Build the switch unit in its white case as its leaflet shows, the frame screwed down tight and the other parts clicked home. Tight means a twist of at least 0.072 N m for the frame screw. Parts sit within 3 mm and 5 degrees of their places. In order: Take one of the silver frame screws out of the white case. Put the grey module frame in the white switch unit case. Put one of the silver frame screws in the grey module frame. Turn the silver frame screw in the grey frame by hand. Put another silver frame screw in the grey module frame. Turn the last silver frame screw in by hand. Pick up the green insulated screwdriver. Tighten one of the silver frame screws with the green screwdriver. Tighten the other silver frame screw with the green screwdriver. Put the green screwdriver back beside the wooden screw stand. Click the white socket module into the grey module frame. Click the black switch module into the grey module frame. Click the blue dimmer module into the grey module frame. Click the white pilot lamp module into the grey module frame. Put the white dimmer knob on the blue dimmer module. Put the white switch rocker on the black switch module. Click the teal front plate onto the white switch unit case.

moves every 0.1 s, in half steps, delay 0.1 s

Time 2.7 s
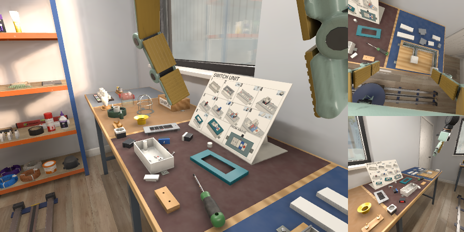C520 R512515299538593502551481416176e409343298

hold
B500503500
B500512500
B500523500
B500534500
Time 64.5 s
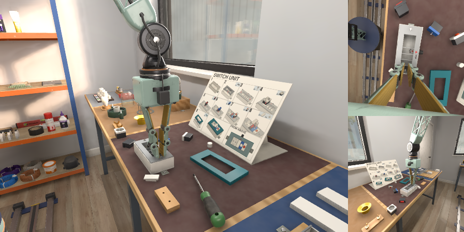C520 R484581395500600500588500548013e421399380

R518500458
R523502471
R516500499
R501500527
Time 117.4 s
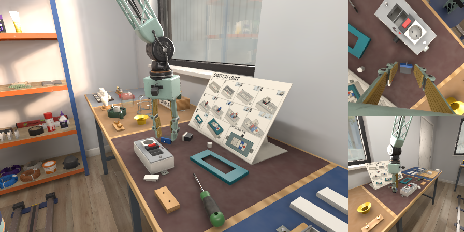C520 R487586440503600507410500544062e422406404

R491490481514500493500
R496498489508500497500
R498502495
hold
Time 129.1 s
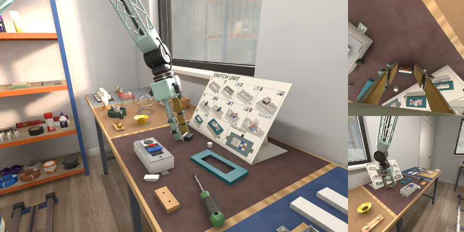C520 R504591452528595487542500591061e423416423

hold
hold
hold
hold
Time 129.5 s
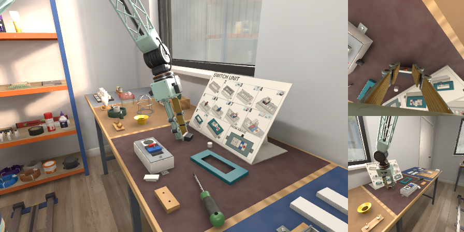C520 R504591452528595487542500591046e423416423

hold
R499490497499502502500
R496480489497504505500
R486462469498510514500
R479450450497516525500
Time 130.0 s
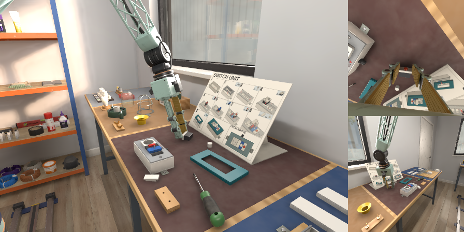C520 R503589451526596486544501590046e422415422

R472446436503520537500
R470454428507522545500
R471460425515524549500
R473466426524524549500
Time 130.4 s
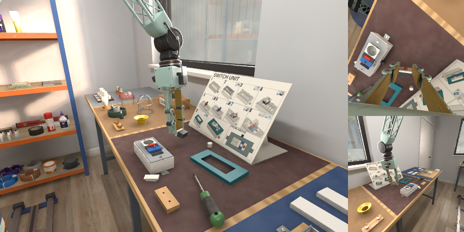C520 R498578438502599486554511584046e424410410

R477472427529522547500
R479478431534522545500
R481482436537522544500
R483488437541522539500
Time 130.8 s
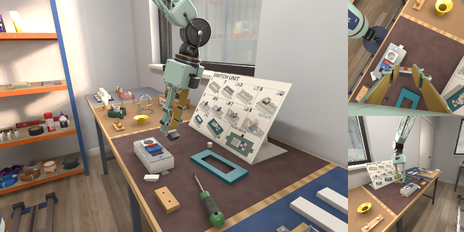C520 R492572423470595508563514576046e435412390

R485492438543522536500
R485494438546522535500
R484498440549524532500
R484502440550528530500
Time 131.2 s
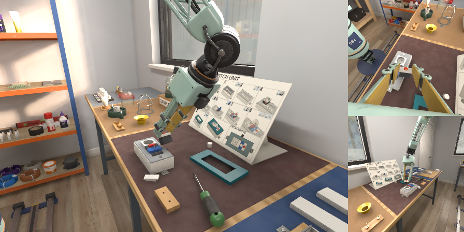C520 R489569410451577541572509569046e447420368

R485506442552530526500
R485510447551530524500
R487510461540522519500
R493506477525514514500
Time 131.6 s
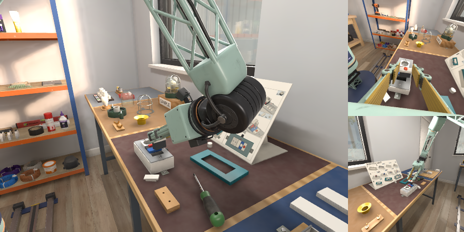C520 R485570398452546575584501554046e459434342

R497504492510506507500
R497502496
hold
hold
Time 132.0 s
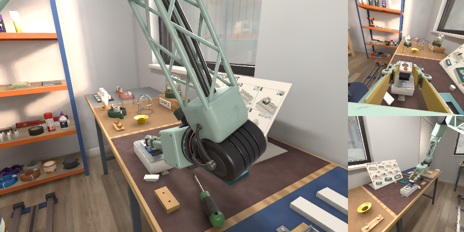C520 R484571395455534583588500548046e463441335

hold
R500504500
R500512500
R501526498502500501500
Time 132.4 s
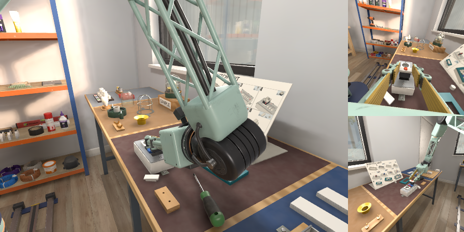C520 R484572395455534582588500548046e463441335

R501536498
R500540500
R498538499498500499500
R500530500495500497500
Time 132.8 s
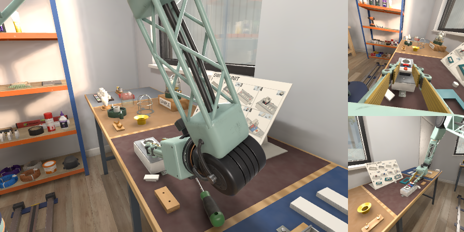C520 R484579394454533583588500548046e466447334

R500522500495500497500
R500522500493500497500
R501526498493500497500
hold
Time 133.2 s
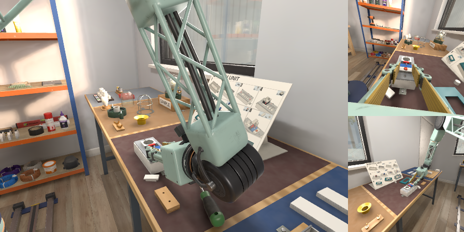C520 R484581395455533583588500548046e468449334

hold
hold
R500518500
R500512500495500497500
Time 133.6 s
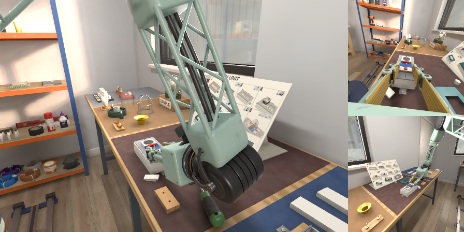C520 R484582395455533583588500548046e468450334

R499508497496500498500
R499504497498500499515
hold
hold
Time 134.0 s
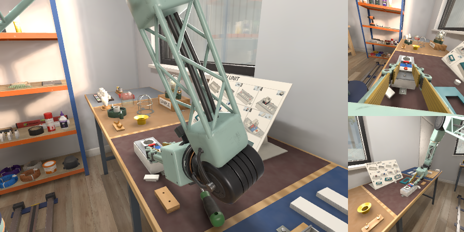C520 R484582394455533583588500548052e468450334

hold
hold
hold
R502494501497498496500
R505484503497494492500
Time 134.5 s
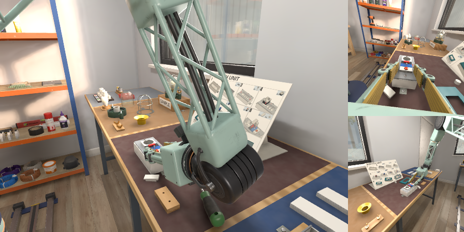C520 R484582394455533583588500548061e468449334

R512468508495484478500
R517458515492474465472
R523454522491464454500
R530460525490456447500
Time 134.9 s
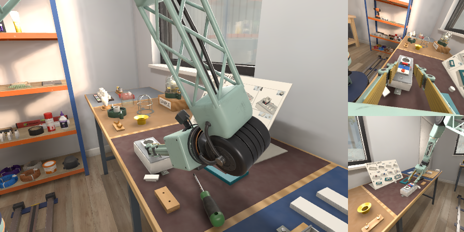C520 R486576396452543576581488558062e463441340

R533468529491450445500
R532474531492448446500
R533480529493446448500
R532484531492444452500
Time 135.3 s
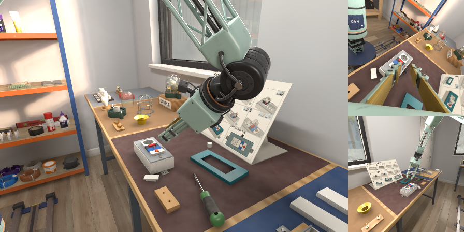C520 R493568402450567555546466582034e454427356

R534490531493442455500
R534494531492440456500
R534496531493438459500
R533498533494436462500
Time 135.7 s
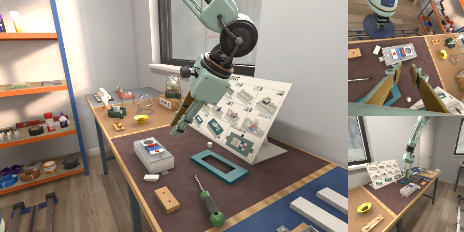C520 R501566408457585531493463593034e446419371

R534504531493434463500
R532504531492434465500
R532506531490434469500
R535508530489432471500
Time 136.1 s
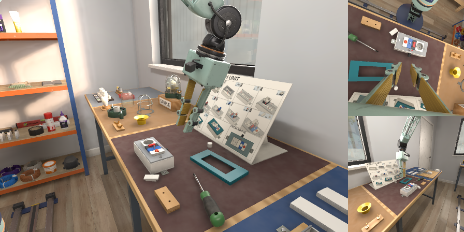C520 R508566415471595509441475577034e440415384

R535510530490430475500
R532512531489430477500
R533518529488430479500
R531520528486428482500
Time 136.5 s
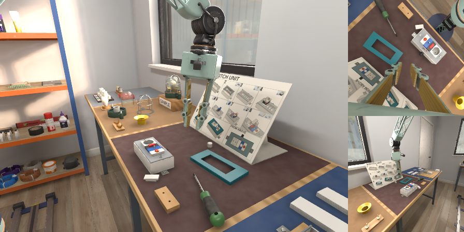C520 R516567421489599492407493537034e435414396

R532524526485428484500
R531528528486428487500
R530534525485428489500
R531540523484430492500
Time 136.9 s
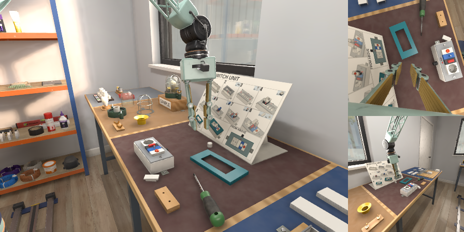C520 R523572428507598481402503483034e433416405

R526548521483434494500
R521548516485442495500
R515540511490458498500
R508526506494476499500
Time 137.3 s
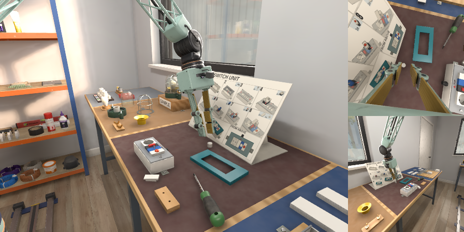C520 R529581433521595476422501438034e435421413

R503512499498490499500
hold
R499500497501500498500
hold
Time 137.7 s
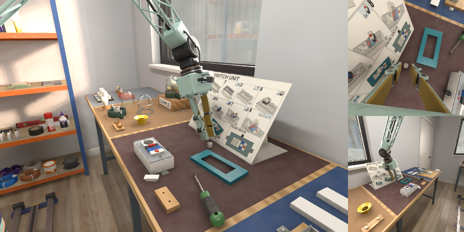C520 R530584433524594476429500429034e435422414

hold
hold
R501508498
R504518497
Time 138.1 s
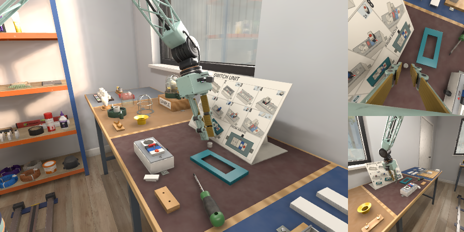C520 R530584433524594476429500429034e435422414

R507528494
R508532493
R508526493
R504514495
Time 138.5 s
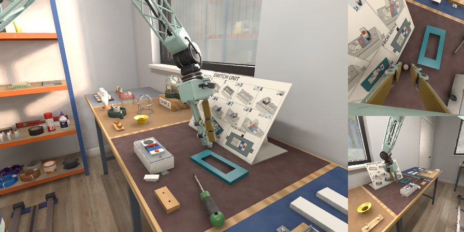C520 R531591432524594476429500429034e438425414

hold
hold
hold
R500500500500500500474
hold
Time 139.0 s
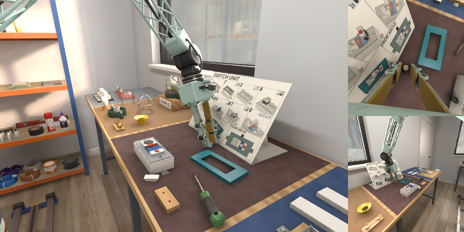C520 R532591432524594476429500429034e439426414

hold
hold
hold
hold
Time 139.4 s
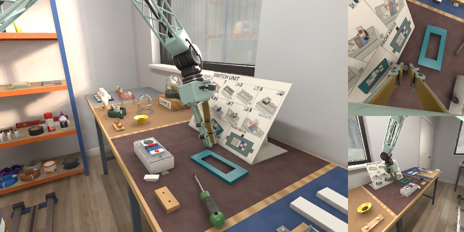C520 R532591432524594476429500429018e439426414

hold
hold
R496492498
R487480494500502500500
R464460483500506500500
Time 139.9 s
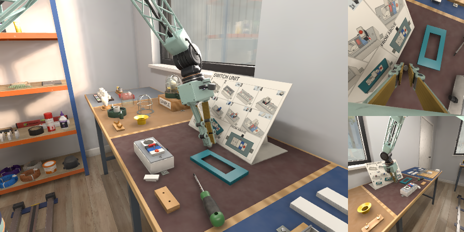C520 R531590431524594476429500430018e439426414

R439446469499510502500
R414444457499512502500
R402452450500516504500
R393460445498518504500
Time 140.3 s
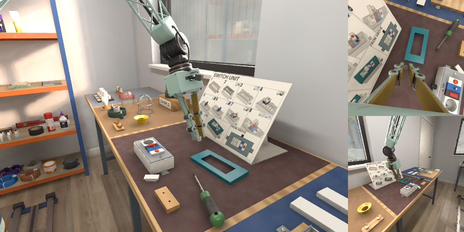C520 R517580424524594475424502434018e429414410

R391466445497518505500
R391474445497518505500
R394480444497518507500
R408490450497516507500
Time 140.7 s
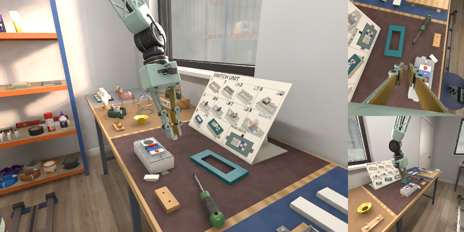C520 R493573412522594473417503444018e414400403

R426498461497514505500
R452502475497512505500
R475502486
R492504494
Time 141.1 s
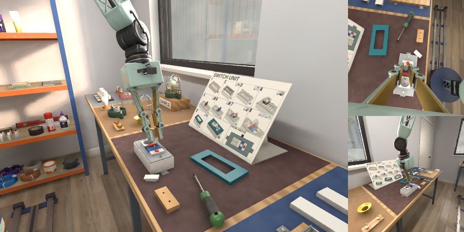C520 R479572405518594471413502451018e406394399

R499502497499502502500
R500500500
hold
hold
R500504500
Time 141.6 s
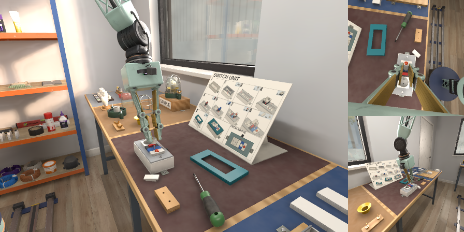C520 R479572405516594470412500452018e407395399

R499510502
R499522502
R499528502500502500500
R500528500
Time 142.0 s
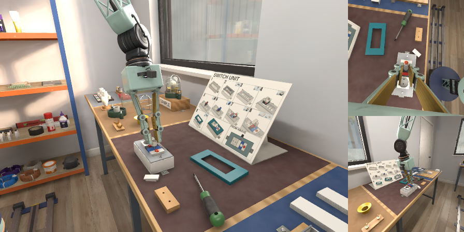C520 R478575405516594470412500452018e408396400

R500522500
R500516500
R500516500502500501500
R500518500
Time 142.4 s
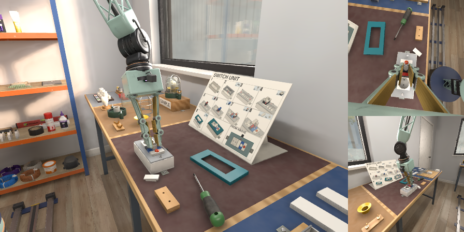C520 R479578405516594470412500453018e411398401

hold
hold
R500514500
R500510500
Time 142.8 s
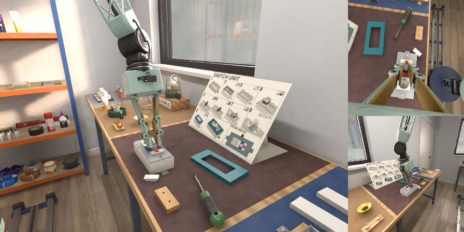C520 R479578405516594470412500453018e411398401

R500508500
R500504500500500500516
hold
hold
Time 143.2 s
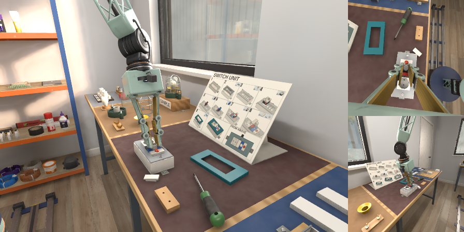C520 R479578405516594470412500453021e411398401

hold
hold
hold
R500494496500502500500
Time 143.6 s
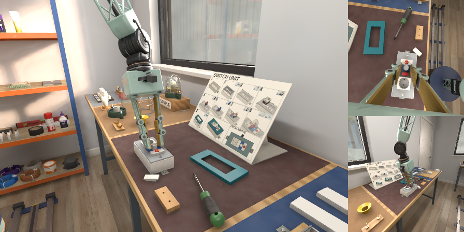C520 R479578405516594470412500453034e411398401

R501486489500506500500
R499482469502522501500
R500488447502538501526
R499508427502552501500
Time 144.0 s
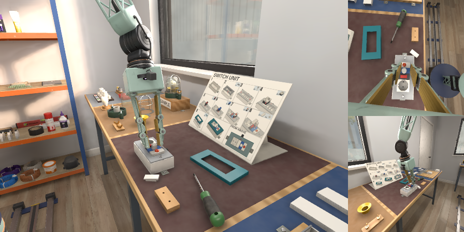C520 R479575400512594469407500463034e410397399

R500528420500558500500
R501540428497552501500
R501540445496542500500
R499530469496526500500
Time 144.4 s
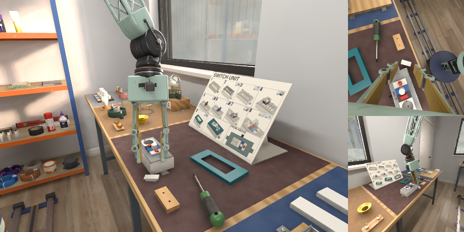C520 R479581384499595468400500502060e419400391

R498518486496512498500
R500508496498504499500
hold
hold
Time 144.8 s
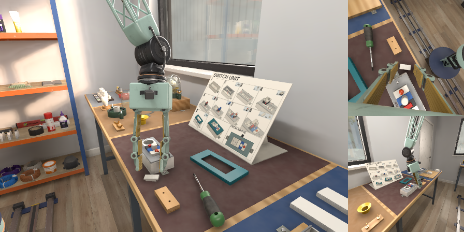C520 R478585381496594466401500512060e425404390

hold
hold
R501506498
R500514496
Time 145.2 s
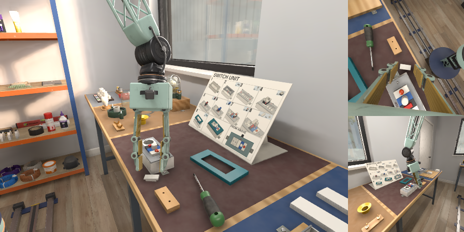C520 R479585381496594466401500512060e425404390

R500526491
R500530491
R499524493
R500512496
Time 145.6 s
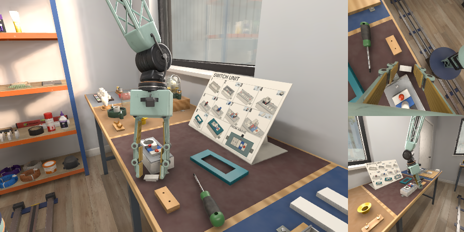C520 R479591380496594466401500512060e428407390

hold
hold
hold
R500500500500500500465
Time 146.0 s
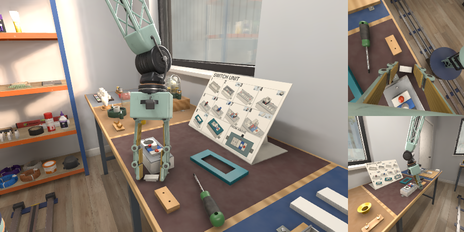C520 R479591379496594466401500512060e429408390

hold
hold
hold
hold
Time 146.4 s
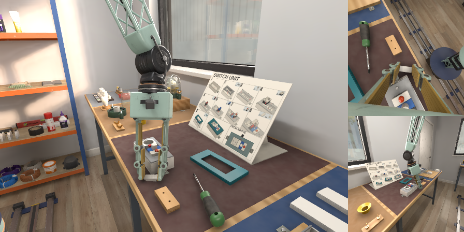C520 R479591379496594466401500512045e429408390

hold
hold
hold
R499490502
R498474504500498500500
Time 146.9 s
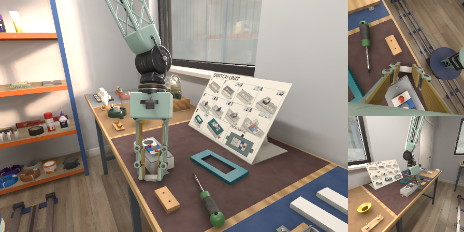C520 R479591379496594466401500512044e429408390

R499444513500492500500
R499418522500486500500
R497404539502478501500
R497408554502468501500
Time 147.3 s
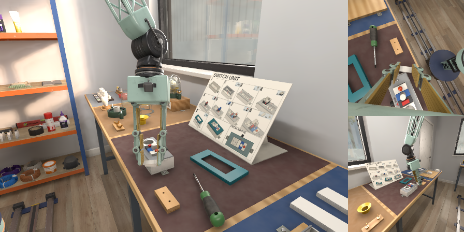C520 R478577383499594467400500503044e420401389

R496424575499458502500
R494448588499450502500
R495488586499452502500
R496520571500458500500
